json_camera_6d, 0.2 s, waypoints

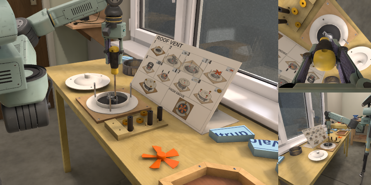R -101 -138 1167, -1 91 40, -95 -14 28, 35. Base. Camera 568, 1 -92 -40
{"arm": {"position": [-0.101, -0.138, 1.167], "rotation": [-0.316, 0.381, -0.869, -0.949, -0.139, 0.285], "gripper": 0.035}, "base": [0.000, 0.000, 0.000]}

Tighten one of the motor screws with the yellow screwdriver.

{"arm": {"position": [-0.100, -0.135, 1.168], "rotation": [-0.713, 0.277, -0.645, -0.702, -0.296, 0.648], "gripper": 0.026}, "base": [0.000, 0.000, 0.000]}
